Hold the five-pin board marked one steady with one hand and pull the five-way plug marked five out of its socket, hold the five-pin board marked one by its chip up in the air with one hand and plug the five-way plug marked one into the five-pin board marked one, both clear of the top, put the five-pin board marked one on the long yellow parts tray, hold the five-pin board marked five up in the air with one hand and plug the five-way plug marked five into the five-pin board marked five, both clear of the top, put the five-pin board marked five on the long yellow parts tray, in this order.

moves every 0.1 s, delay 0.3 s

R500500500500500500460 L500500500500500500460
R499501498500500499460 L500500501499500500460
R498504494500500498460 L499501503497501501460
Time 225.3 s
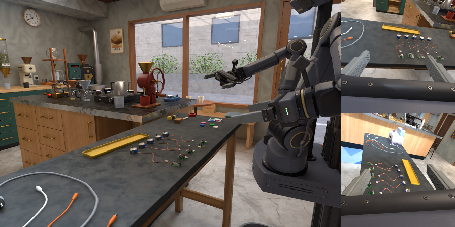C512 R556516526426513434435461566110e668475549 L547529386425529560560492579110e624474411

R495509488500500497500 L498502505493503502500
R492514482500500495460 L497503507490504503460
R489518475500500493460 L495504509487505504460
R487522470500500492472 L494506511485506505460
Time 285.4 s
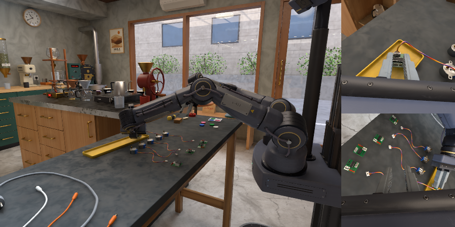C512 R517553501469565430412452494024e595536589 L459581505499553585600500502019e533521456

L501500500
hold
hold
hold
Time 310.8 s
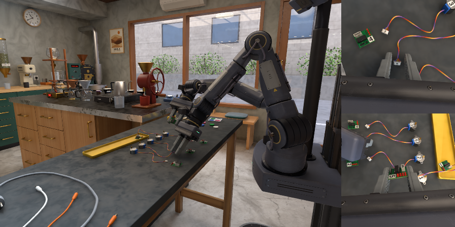C512 R502563492454570446415483550031e588523576 L505584453447578467447500585024e586478465

L501499499500500500500
L501499500
hold
hold
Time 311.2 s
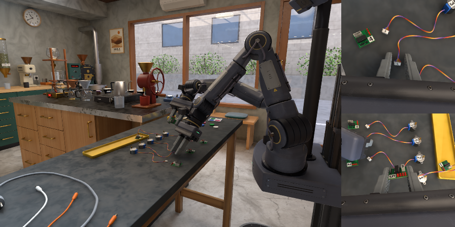C512 R502563492454570446415483550031e588523576 L505584452447578468447500585022e586478465

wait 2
L499497500
L498494501
L496490502501501501500
L495488503503503502500
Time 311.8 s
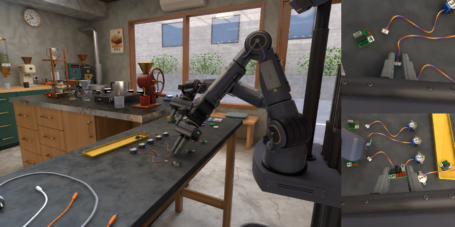C512 R502563492454570446415483550031e588523576 L504584453447578468448500585014e586478465

L494488503506505503500
R501499499 L494490503509506505500
R501499497499502499500 L495492502511508506500
R502499495498504498500 L496493501512510507500
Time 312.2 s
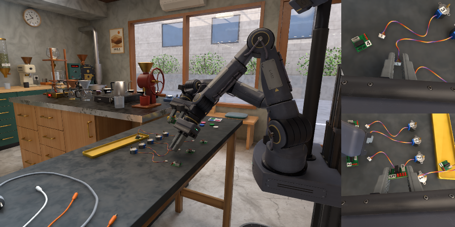C512 R502563492454570446415483550031e588523576 L502580454444578474451494587014e587476459

R503499491497506496500 L496494501512511508500
R503499487495508493500 L497495502512511507500
R503499483494510491500 L497494502511511507500
R503499480493512491500 L496493501511512507500
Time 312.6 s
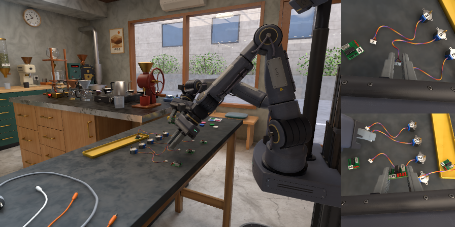C512 R503563490453570446417487555031e588521575 L499577455434575496465474590014e591475458

R504498480493513491500 L496493501511513506500
R504498480493513491500 L496493501511514506500
R504499480493512490500 L495493502510515505500
R504499480493513490500 L495493502509515504500
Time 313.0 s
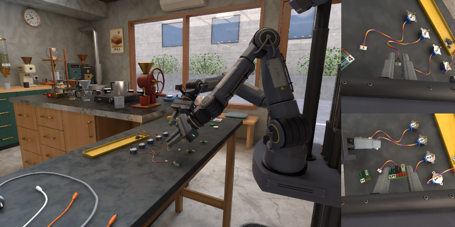C512 R504563482454572447428505569031e585517569 L498574455428567520485457589014e588476461

R504499480493513490500 L496492501509515503500
R505499480493513491500 L496491502508515502500
R504499480493513491500 L495492502508516500500
R504499481494513491500 L496492502507515498500
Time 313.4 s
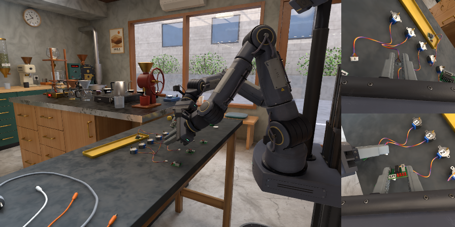C512 R505563473455573448445523580031e584513561 L495572456432557545508444583014e579476449

R503499482494512491500 L496492501506515496500
R503500481494512491500 L496492501506516494500
R498504482495510493500 L496493501506515493500
R495507483496507496500 L496493502506514492500
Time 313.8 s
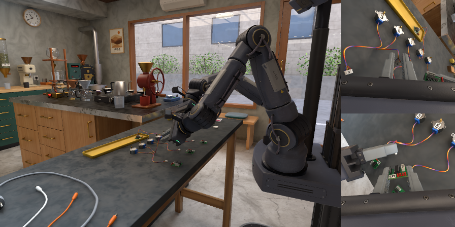C512 R507563464456574450465537586031e582509553 L493568457446553565524435572014e571478442

R491510486497504498500 L496492502507513490500
R490510489 L497493502507512490500
R492508492 L497494502506511490500
R495505495500500500500 L498494501505510491500
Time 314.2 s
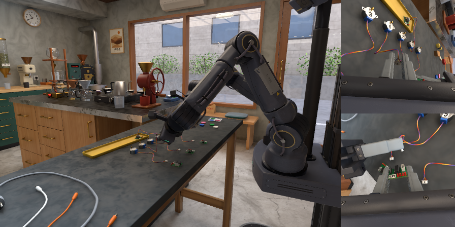C512 R504566457456575450479545587031e579510546 L490565457469551580530425560014e560484441

L499495501503507494500
L500496501502504497500
hold
L501499500501500499500
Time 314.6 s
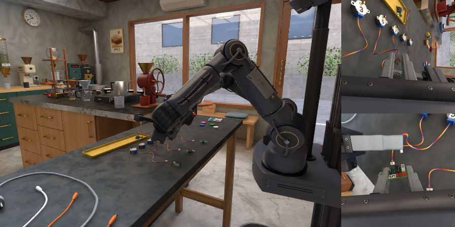C512 R501569454456575450479545587031e576513543 L489563457488548587527418550014e552490439

R501499500
hold
hold
hold
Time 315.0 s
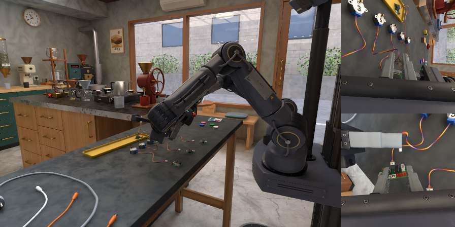C512 R501569454456575450479545587031e576513543 L489563457490547588526416548014e551491439

L501498501
R502498502 Le500501504
hold
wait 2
L504499501498501504500
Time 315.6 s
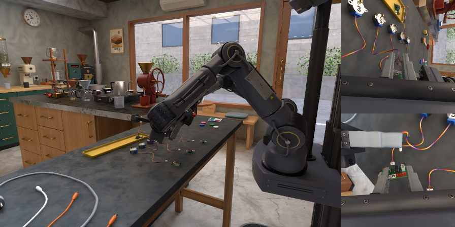C512 R501569454456575450479545587031e577513543 L489563457490547588526416548014e551492440

L507499502497502508500
L511500503496504510500
L512501503496504511500
L510501502497503508500
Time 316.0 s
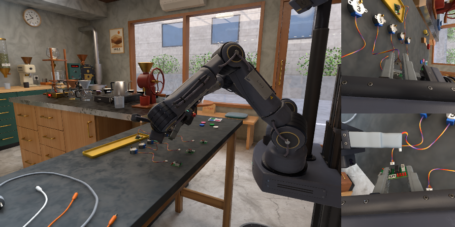C512 R501569454456575450479545587031e577513543 L489563458489548587530418549014e553490440

L508501501
hold
hold
hold
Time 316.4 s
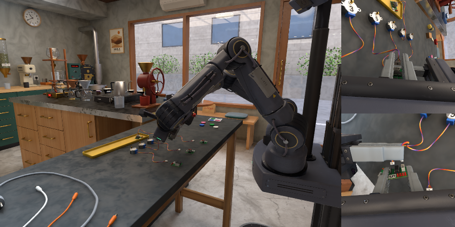C512 R501569454456575450479545587031e577513543 L494564459486551585543425551014e556487440

L503500501
L504501501499501500500
L505502501
L505502501
R501499500 L505501501
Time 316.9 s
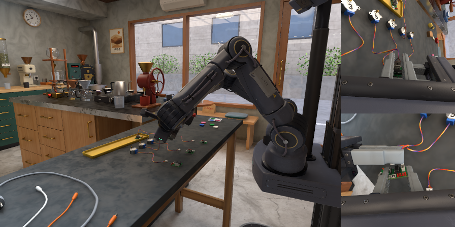C512 R501569454456575450479545587031e577513543 L494564459487551585543425551014e557487440

L505501501
L505501501
L505501501
hold
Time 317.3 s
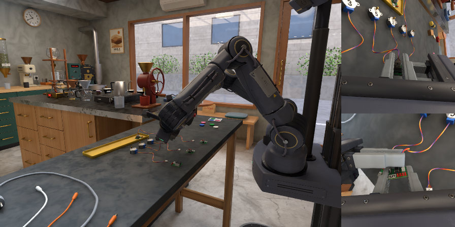C512 R502569454456575450479545587031e577513543 L496565459487551585543426552014e557487440

hold
hold
L504503501
L505505500
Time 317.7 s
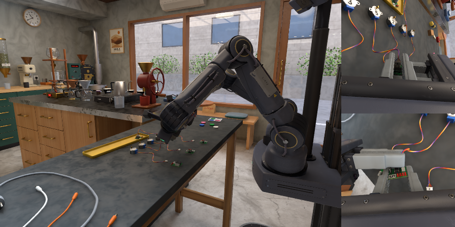C512 R502569454457575450479545587031e577513543 L496565459486551585543426552014e557486440

L506503500
L507500500
L507499502
L507500504
L506502504
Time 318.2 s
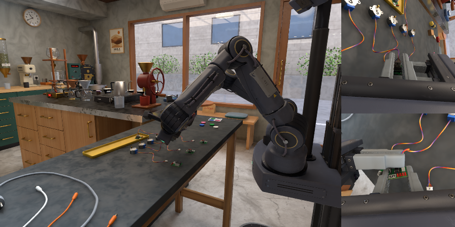C512 R502570454457576450479545587031e577513543 L496566458486551585543426552014e557486440

L505504503
L505505500e494505505
L505504499
L506502501
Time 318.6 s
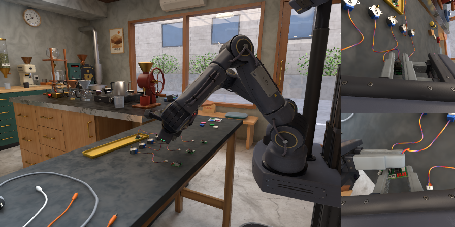C512 R503570454457576451480545587031e577513543 L497566459486551585543426552014e558486440

L508499503
L508501503
L506503502
L505504501
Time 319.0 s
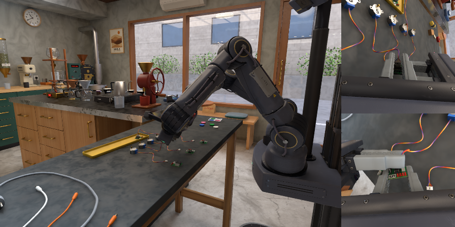C512 R502570454458576450480545587031e577513543 L497566458486551585543426552014e558486440

hold
hold
L507502501
L507503501
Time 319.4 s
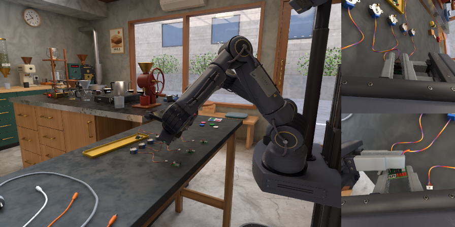C512 R503570454458576450480545587031e576513543 L497566458486551585543426552014e557487440

L507503501
L507504501
hold
L507503501
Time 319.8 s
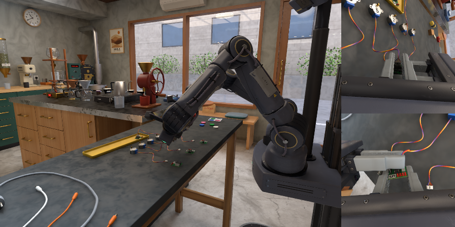C512 R503570454458576450480545587031e577513543 L497567458485551585543426552014e557486440

hold
hold
L504501502
L502499502
L500498502
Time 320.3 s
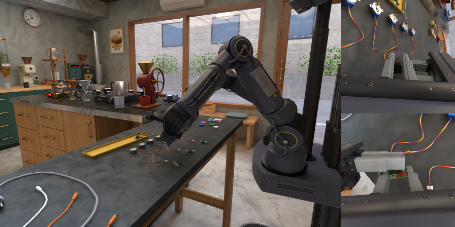C512 R503570454458576450480545587031e577513543 L498567458485551585543426552014e557486440

L499496502
L498496501
L498496501
L498497501
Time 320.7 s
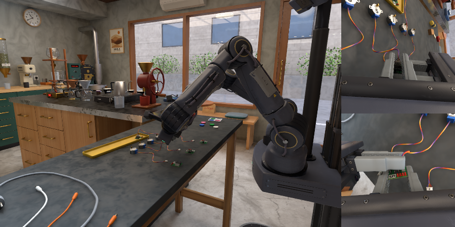C512 R502569454456575450479545587031e577513543 L496566458487551585543426552014e557487440

hold
hold
hold
L502499500
